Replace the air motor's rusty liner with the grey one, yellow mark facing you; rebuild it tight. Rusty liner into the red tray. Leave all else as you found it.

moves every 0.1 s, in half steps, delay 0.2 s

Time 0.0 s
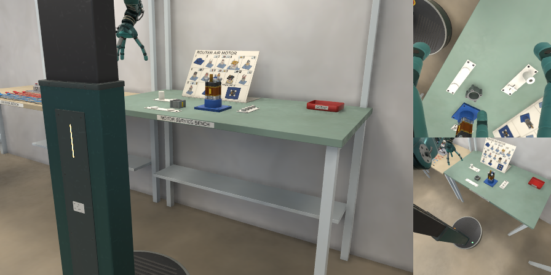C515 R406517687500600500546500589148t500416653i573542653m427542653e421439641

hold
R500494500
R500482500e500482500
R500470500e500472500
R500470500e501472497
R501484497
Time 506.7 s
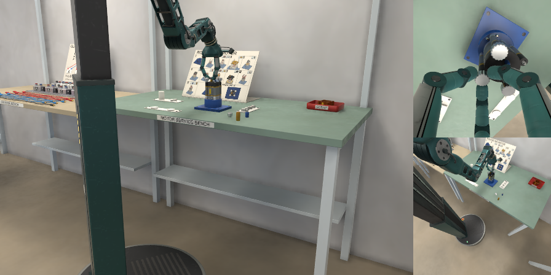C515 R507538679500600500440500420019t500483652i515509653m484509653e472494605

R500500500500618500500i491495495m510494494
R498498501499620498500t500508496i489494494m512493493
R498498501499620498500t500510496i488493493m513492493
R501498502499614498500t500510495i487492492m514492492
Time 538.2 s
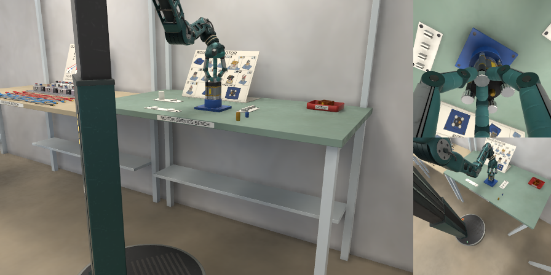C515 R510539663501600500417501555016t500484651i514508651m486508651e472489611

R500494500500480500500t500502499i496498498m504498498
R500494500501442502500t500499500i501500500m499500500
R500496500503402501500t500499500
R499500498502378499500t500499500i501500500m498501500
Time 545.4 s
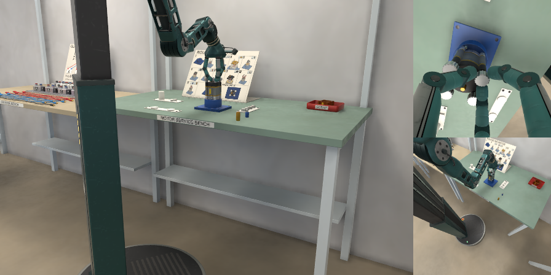C515 R510538663500600500428500431019t500482653i515509652m484509653e470500594

R500500500500622500500t500507496
R500500500500628500500t500508496i490494494m512493493
R501500502500628500500t500510495i488493493m514492492
R501498502497618499500
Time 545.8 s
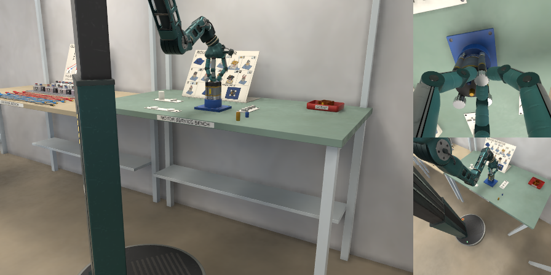C515 R510539663499600500402500480017t500483651i514508651m486508652e469497600

R502498499497576499500i488492493
R502498499m514491492
R502498499500506500500t500508497i490494495m511493494
Rt500509496i489493494m513492493
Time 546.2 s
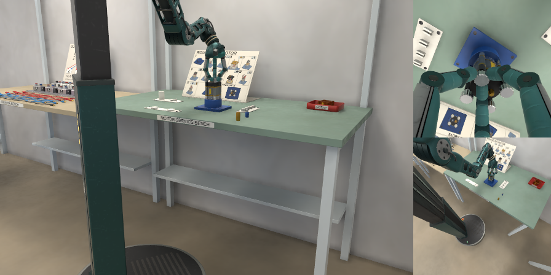C515 R510539663500600500416500554016t500483651i514508651m486508652e472489611

Rt500506497i493495496m509494495
R502498499500498500500t500504498i495496497m507495496
R500496500500492500500t500501499i498499499m502498499
R500494500500480500500t500499500i500500499m499500500
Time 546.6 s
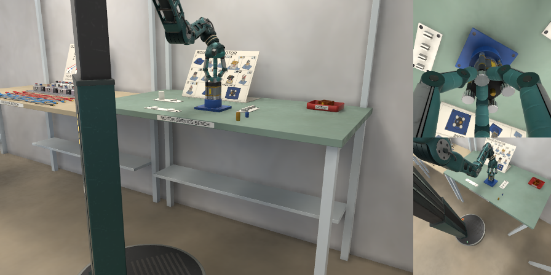C515 R510539663500600500417501556017t500483651i514508651m486508652e472489611

R500494500501442502500t500499500i501500500
R499498498501402502500t500498500i501501500m499501500
R499502498500378500500t500499500
R499504498502374499500
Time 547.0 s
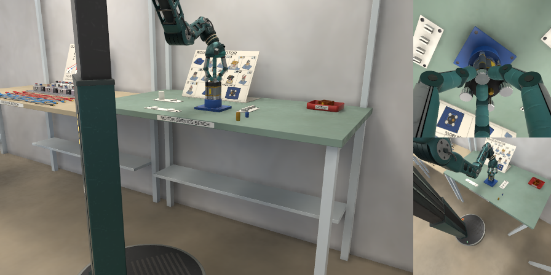C515 R510538663500600500409500540020t500481651i516509652m485509652e471491609

R501504497502374499500m498501500
R502502499502382499500t500500501i499500501m502499500
R503500501502426499500t500503501i497499501
R500500500502474499500
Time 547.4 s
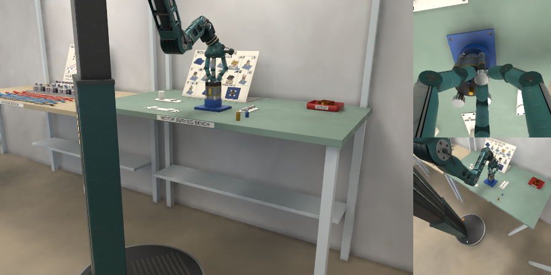C515 R510538663500600499410499456022t500480651i516510652m484510652e469499597

R499502498500502500500t500501499i497499498m503498498
R498502501501516502500t500504497i492495495m509495495
R500502500501554502500t500507496i490494494m511494494
R500500500500596500500
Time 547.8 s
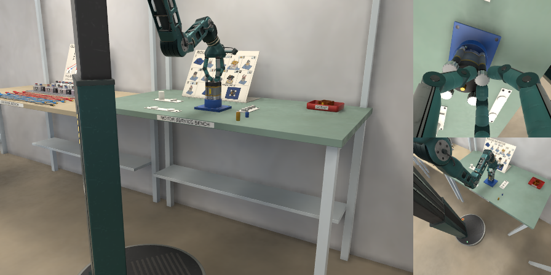C515 R510538663501600500428500431019t500482652i515509653m484509652e469500594

R500500500500622500500m510494495
R500498500500628500500t500508497i489494495m512493494
R501498502500628500500t500509496i488493493m513492493
R501498502497618499500t500507497i490494495m511494495
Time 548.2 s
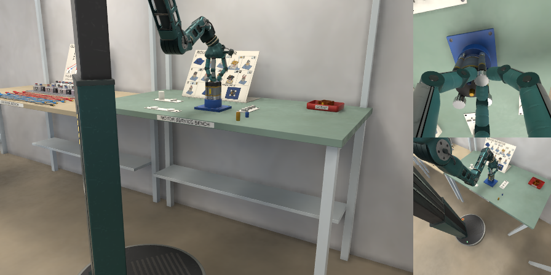C515 R510539663500600500402500480016t500483651i514508651m485508651e469497600

R500496500497570499500t500502499i497498498m504498498
R500494500500512500500t500499500i501500500m499500500
R500494500501448502500t500498500i501501500m499501500
R500496500501402502500m499501500
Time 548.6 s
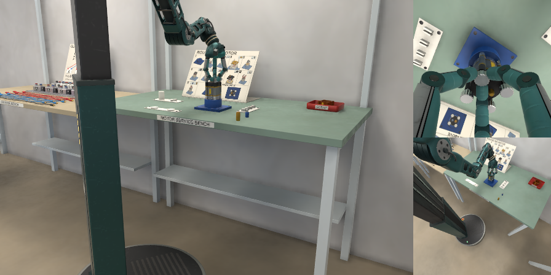C515 R510539663500600500415500553017t500483651i514508652m485508652e472489611

R499500498500378500500i500500499
R501504497502372499500
R502504499502372499500
R502502499502382499500t500498501i500500501m501499500
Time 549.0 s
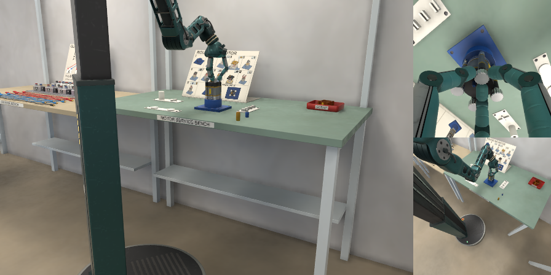C515 R510538663499600500401499511020t500481651i516509652m484509652e470495603

R500500500501426497500i498499501m503499500
R500500500502474499500t500498501
R500502500500502500500t500504499i496498498m505497498
R500502500501516502500t500509496i490494494m511494494
